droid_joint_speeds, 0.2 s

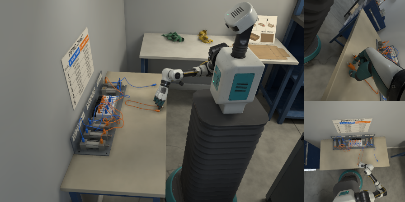R joints -20 45 131 62 -66 -55, 322 -249 875, 23 -6 -97, 25 97 0, 13, tips 15 27 124, 15 66 125, 7 44 74, -10 40 66, -21 39 59. Torso joints 399. Base. Camera 467 962 1864, -6 -79 -61, -100 6 2

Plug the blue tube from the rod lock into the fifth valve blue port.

[0.00, -0.05, -0.03, -0.01, -0.02, -0.04, 0.86, 0.000, 0.000, 0.000, 0.000, 0.000, 0.000, 0.000, 0.000, 0.000, 0.000, 0.000, 0.000, 0.000, 0.000, 0.000, 0.000, 0.000, 0.000, 0.00]
